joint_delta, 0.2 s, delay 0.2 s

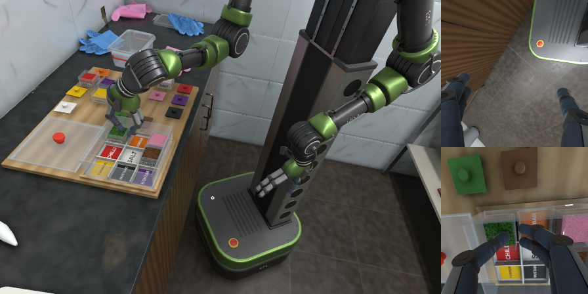R joints -30 11 90 -38 -79 -118, 542 -42 930, 4 -3 -100, -85 53 -5, 13, tips 0 -16 145, 12 14 146, -12 14 146. L joints 2 -50 111 -1 -80 -1, 122 222 787, 38 0 -93, -93 0 -38, 126, tips 0 75 145, 12 -74 147, -12 -74 147. Torso joints 745. Base. Camera 597 633 1537, -35 -61 -71, -91 39 12

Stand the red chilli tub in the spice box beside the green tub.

R540532550460358547499t500500500i500501500m500500500 L497500500501500503500 B500500500
